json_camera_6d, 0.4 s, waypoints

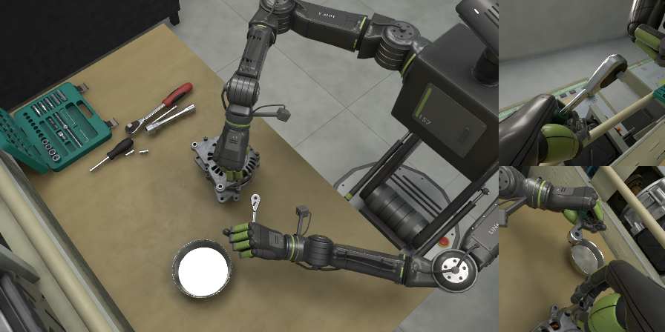R -29 15 1205, -1 48 88, -27 85 -46, 2, tips 15 38 124, 24 57 126, 6 54 125, -10 40 59, -21 40 53. L -57 173 1105, -94 20 29, 35 51 79, 0, tips 26 -67 106, 21 -44 62, 5 -40 64, -10 -36 59, -18 -33 50. Camera 1968, -1 -47 -88
{"right": {"position": [-0.029, 0.015, 1.205], "rotation": [0.963, 0.239, -0.123, -0.269, 0.846, -0.460], "gripper": 0.002, "thumb": [0.015, 0.038, 0.124], "index": [0.024, 0.057, 0.126], "middle": [0.006, 0.054, 0.125], "ring": [-0.010, 0.040, 0.059], "little": [-0.021, 0.040, 0.053]}, "left": {"position": [-0.057, 0.173, 1.105], "rotation": [-0.009, -0.840, 0.543, 0.349, 0.506, 0.789], "gripper": 0.000, "thumb": [0.026, -0.067, 0.106], "index": [0.021, -0.044, 0.062], "middle": [0.005, -0.040, 0.064], "ring": [-0.010, -0.036, 0.059], "little": [-0.018, -0.033, 0.050]}}

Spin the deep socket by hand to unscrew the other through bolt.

{"right": {"position": [-0.032, 0.016, 1.206], "rotation": [0.884, -0.407, 0.231, 0.468, 0.780, -0.415], "gripper": 0.001, "thumb": [0.016, 0.039, 0.124], "index": [0.023, 0.055, 0.124], "middle": [0.006, 0.055, 0.125], "ring": [-0.010, 0.041, 0.061], "little": [-0.021, 0.041, 0.054]}, "left": {"position": [-0.057, 0.173, 1.105], "rotation": [-0.008, -0.841, 0.541, 0.352, 0.504, 0.789], "gripper": 0.000, "thumb": [0.027, -0.084, 0.091], "index": [0.020, -0.040, 0.061], "middle": [0.005, -0.040, 0.063], "ring": [-0.012, -0.038, 0.057], "little": [-0.016, -0.036, 0.049]}}
